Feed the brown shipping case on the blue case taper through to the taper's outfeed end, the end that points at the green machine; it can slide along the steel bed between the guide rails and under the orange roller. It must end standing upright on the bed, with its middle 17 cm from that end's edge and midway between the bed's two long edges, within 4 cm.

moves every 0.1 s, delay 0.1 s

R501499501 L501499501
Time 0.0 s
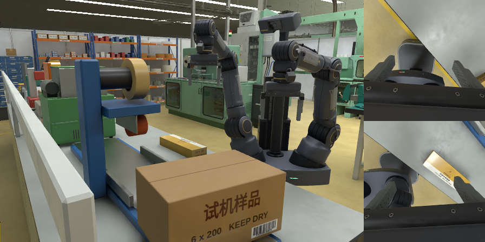C512 R523521538500600500402500520110e559496600 L586546481500600500402500520110e647503528

R501497501 L501497501
R501492501e500493500 L501492501e500493500
R502485501e501484501 L501485501e501484500
R502478501e501478501 L501478501e501478500
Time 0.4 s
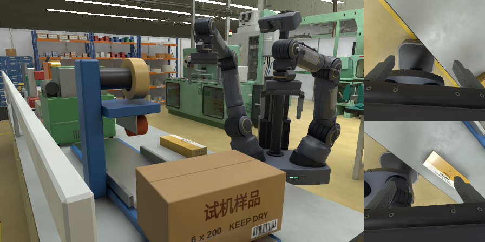C512 R523519538500600500402500520110e558495599 L586544481500600500402500520110e647502528

R502474501e499478499 L502474501e499478500
R501472501e502478496 L502473501e499479500
R501475501e501478498 L501476501e499479500
R501476501e503477499 L501476501e500478500
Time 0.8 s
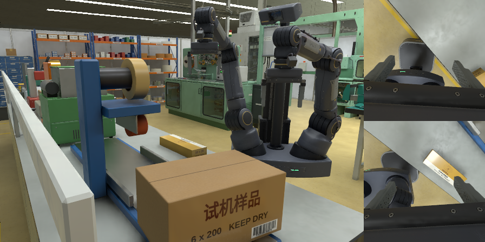C512 R523508538500600500402500520110e559485599 L586534481500600500402500520110e647493528

R501478501e499478501 L501477501e500478500
R501477501e501478500 L501477501e500478500
R502478501e500478500 L501478501e500478500
R502477501e501478500 L501477501e500478500
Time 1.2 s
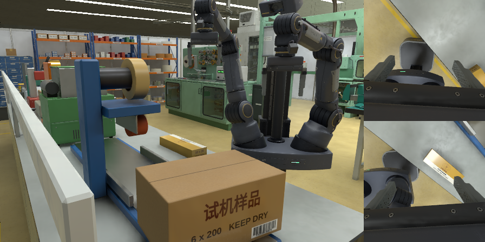C512 R523499538500600500402500520110e559476599 L586524481500600500402500520110e647484528

R502477501e500478501 L502477501e501478500
R501479501e497479503 L502479501e501478500
R501485501e498480504 L502485501e502478500
R501491501e500486503 L501491501e501485500
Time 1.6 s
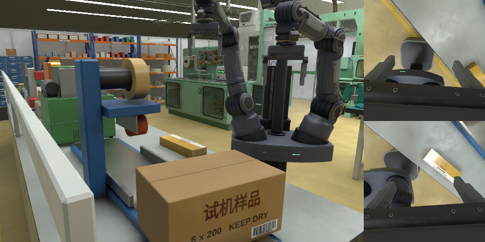C512 R523490538500600500402500520110e559467599 L586515481500600500402500520110e647474528

hold
hold
hold
hold
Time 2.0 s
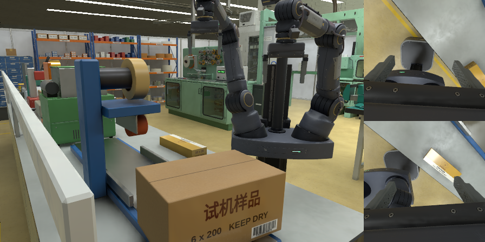C512 R523489538500600500402500520110e559463600 L586514481500600500402500520110e647470528

R502499500500500500460 L501500499499500501460
R502505489499500501460 L500506490498501502460
R501511476498500501460 L500513480496502502460
R501517463496501501500 L499520469493504504500
R501521456495501501460 L498523463490505506500
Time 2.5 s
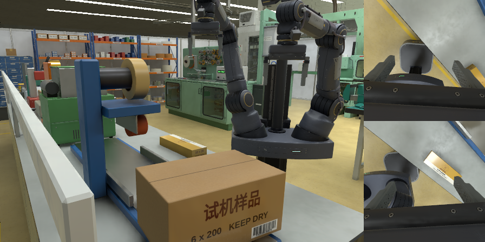C512 R524491533499600499402500520106e556463598 L586517477498600497402499521110e647471526

R501523452494501502460 L499525460489505507460
R501523450493501502460 L499525459487506507460
R501522450492501502460 L499525459486506508460
R501523450492501502460 L500524460486507508460
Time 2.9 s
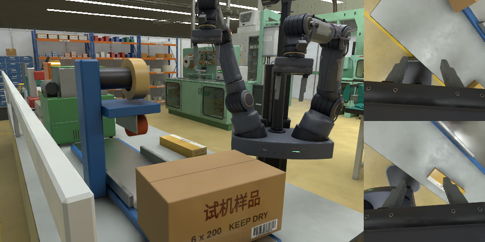C512 R523501513497600491402499522063e546464590 L584528460489598483405494530054e649472523

R501523450492501502460 L500523462486507508460
R501522450491501502466 L499521464486507508500
R501522450490502503500 L499520465486507508500
R500523449490502503500 L499520465486507509500
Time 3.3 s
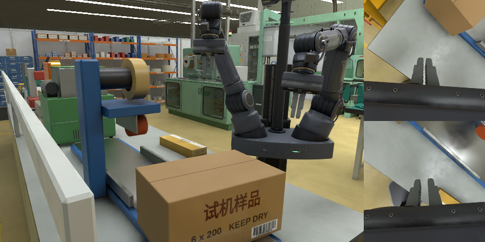C512 R523511491495598480403499523005e537468579 L583538443475591466409490540000e653474518

R500523449491502503500e481514469 L498520466486507509500
R500522450491501502500 L498519466486507508500
R500522450490501502500 L497519467486507508500
R500521450490502503500 L497519467486506508500
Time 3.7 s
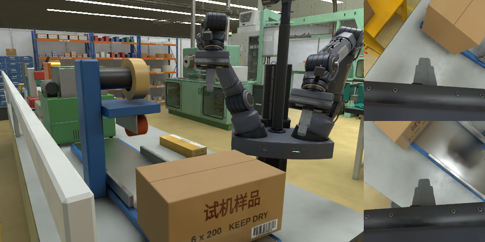C512 R522521470491594469403499526000e529473566 L582547428461579452415489552000e656478512

R500521450491502503500 L496520467486506508500
R499522449491502503500 L494521466486507508500
R499522449491501503500 L493521465486507508500
R499522450491501502500 L491521465486507509500
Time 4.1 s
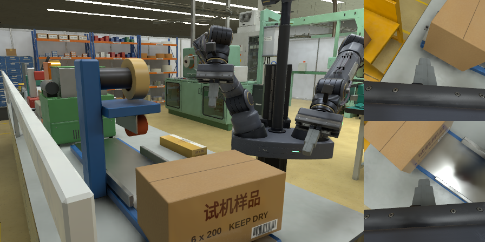C512 R522531448487589457404499528000e526480552 L579556414447563443422491562000e658487501

R499522451492502502500e500526462 L488522466486507508500
R499522451492502502500e503528460 L486522465487507508500
R499521451493501502500e507530459 L483521467488506507500
R499520453494501503500e510531461 L483519469490505507500
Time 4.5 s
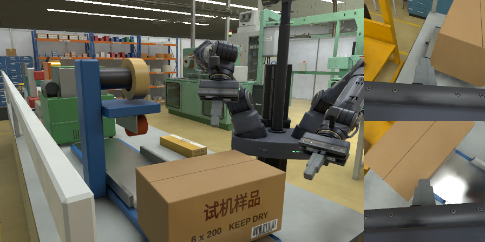C512 R522541427484584448405500530000e526490536 L574566399435545439430495571000e664508486

R499518459495501502500 L480516475491504505500
R499516464496501501500 L482516478493503504500
R499513469497500501500 L480512484495502503500
R500511475 L483510488497501502500
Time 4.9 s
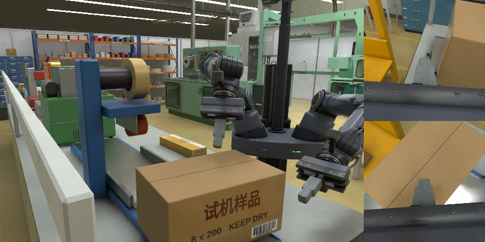C512 R521549408481580443405500532000e531502521 L565573387428531438434499575000e662538478

R500509481499500501500 L484506494
R500507487 L489506496
R501503494 L493502500
L498500502
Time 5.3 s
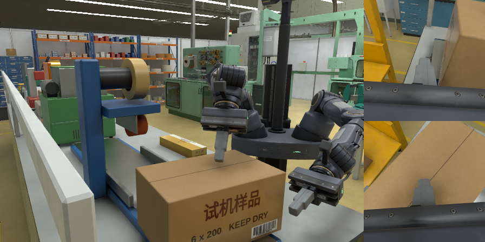C512 R521554399481579442405500531000e537512512 L559578382427529438435500576000e652551479

hold
hold
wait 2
R501498502 L501498503
R502497502 L502497504
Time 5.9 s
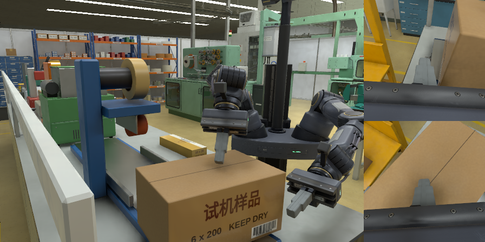C512 R521554398480579442405500531000e537513511 L558578382427529438435500576000e650551480

hold
hold
hold
R501508503 L499497506
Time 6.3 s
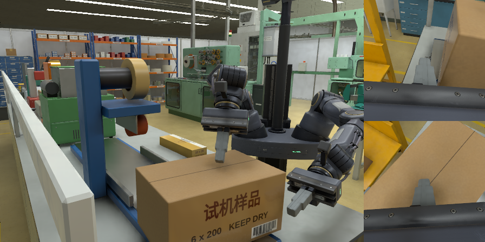C512 R521554398480579442405500531000e538512511 L559578383427529438435500576000e652550479

R501516504 L497496509
R501519504 L497496510
R501518503 L497498509
R502519499 L496499509
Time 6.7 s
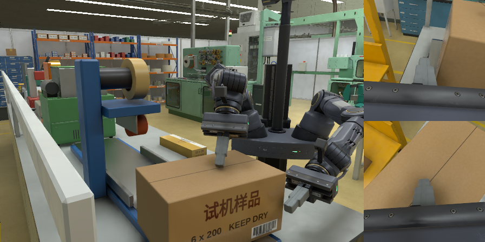C512 R521557399480578440405500532000e536512512 L558576385427528438435500576000e653548479

R504519497 L494499510
L494500512
L496501515
R503519499 L495501524501502499500
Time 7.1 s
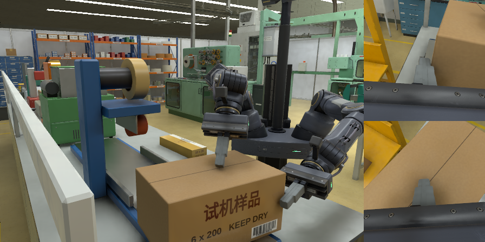C512 R521557399479577440405499532000e536512512 L557576388428528437434500575000e654544479

R503519500 L493501530501503499500
R502519501 L490501535
R502519502 L487501538501504499500
R502519502 L485501537501505498500
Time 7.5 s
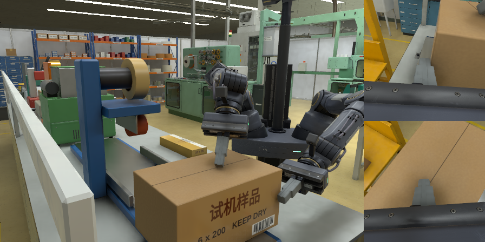C512 R521557399479577440405499532000e535511513 L557576396428528437434500575000e656531479

R499500500500500500510 L500500500500500500500
R501502500500500499505
hold
L499497503
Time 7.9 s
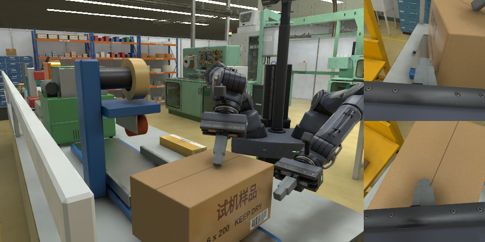C512 R520557400478578441406499533000e535510514 L557577398428529437434500575000e655528480

R503502500500499500500
R500502502
R500501502
hold
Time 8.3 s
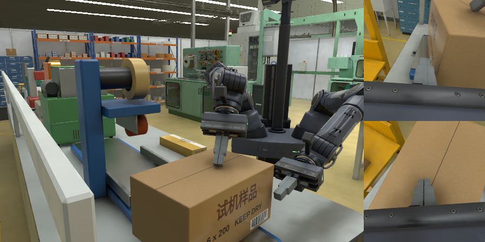C512 R520557400479577440405499532000e535510514 L557576398428529437434500575000e655528480

R500505502
R500509502 L501499501
R500512502 L501499501
R500513501
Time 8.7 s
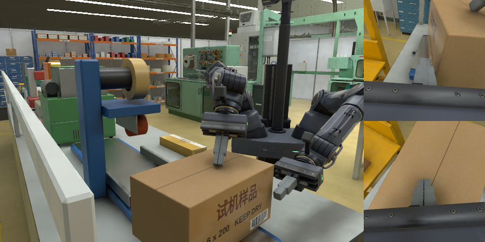C512 R520557400479577440405499532000e535510514 L556576399428529437435500576000e656528480

R500514501
hold
hold
L496500504
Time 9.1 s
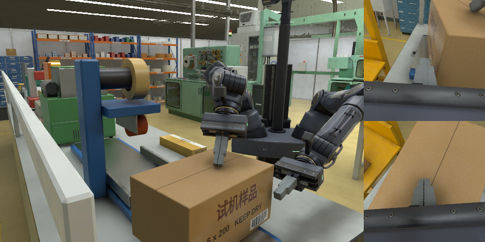C512 R520557400478576439405499532000e534510514 L557576399428529437435500576000e656528480

R500515501 L492500508
L489500510
L490501510
L490502513
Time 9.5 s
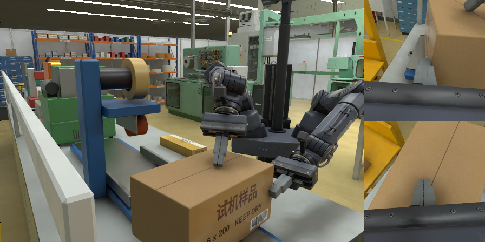C512 R520557400478576439405499533000e534510514 L554576401428529437434500575000e653526481

L488502519501502499500
R501515501 L485502527501504499500
L484502532502507499500
R503514499 L482502533502509498500
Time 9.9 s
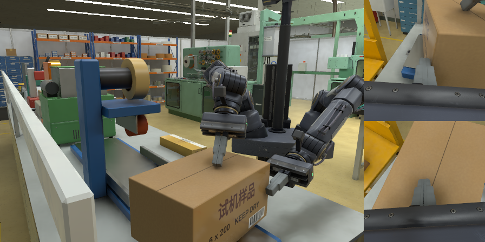C512 R520557401477576440406498533000e534509514 L553576405429529436433500574000e649521483

L481502533502510497500
L480502531502510498500
L479502531502510498500
L479502528
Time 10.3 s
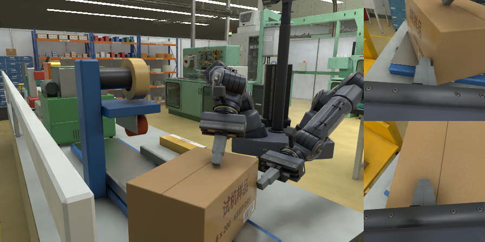C512 R519557401477577440406498533000e534509514 L549576413424532443440500580000e650519484

L480501524501506499500
R504514498 L483501519
hold
hold
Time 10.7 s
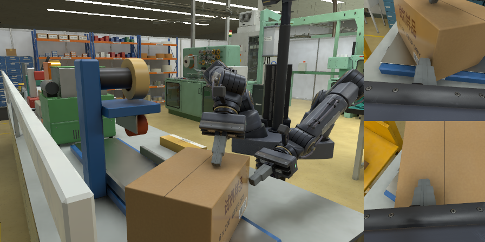C512 R519557401477576440406498533000e534509514 L546576418423532445442501581000e648517485

hold
R505506499502499498500 L497501502
R504500499503499498500 L501501498501503500500
R500496502504499497500 L501501494501503500500
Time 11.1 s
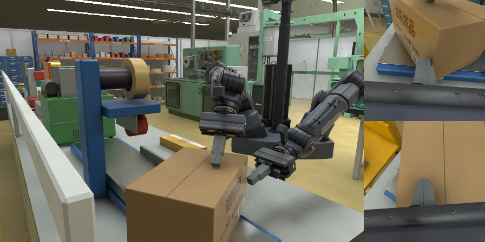C512 R519557401478577441406498533000e535510514 L545576419422533447444500583000e649517484

R493494507505500497500 L502499491500503500500
R484495513506500497500 L500498492499503500500
R481498516506500497500 L500498493500503500500
R481502516505501498500 L499499495500503500500
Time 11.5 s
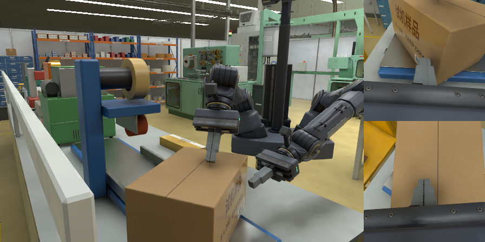C512 R515556403481583447405500533000e535512513 L545577415420533450447500585000e654524481

R485505513504501498500 L499499497
R492504508503500499500 L499500500500501500500
L500499501
hold
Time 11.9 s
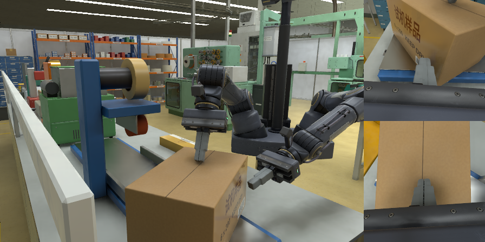C512 R510557407483586451406500533000e533513514 L544577413419534452449500586000e655530480

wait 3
L500500501
hold
L500500501
hold
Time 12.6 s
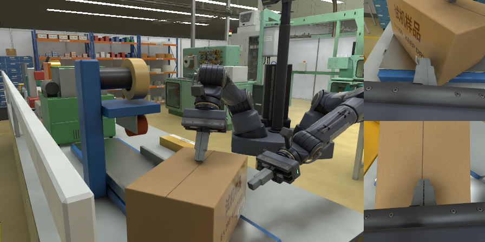C512 R510557407483586451406500533000e533513513 L544577413419534452449500586000e655530479

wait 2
R500503502
R500508502
R500512502
R500515501
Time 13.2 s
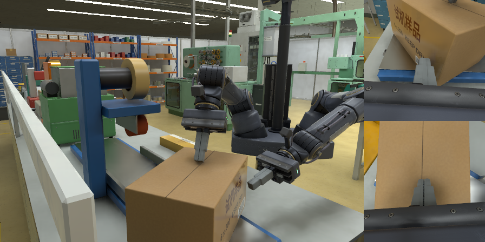C512 R510557408483585451406500533000e532513514 L544577413419534452449500586000e655531479

R500516501
hold
R500517501
hold
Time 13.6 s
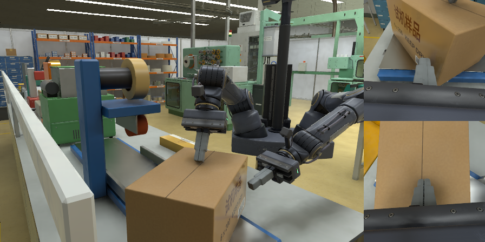C512 R510557408483585450406500533000e532513514 L544577414419534452449500586000e655531479

hold
L496499503
L491499506
L488499508
L488499509
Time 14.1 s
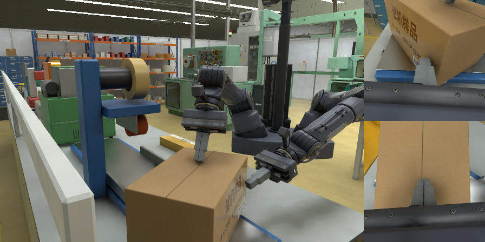C512 R510557408483585450406500533000e532513514 L543577415419534452449500586000e654530480

R501518500 L484499514
L481499519
R503517499 L480499523500503500500
L481499525500504500500
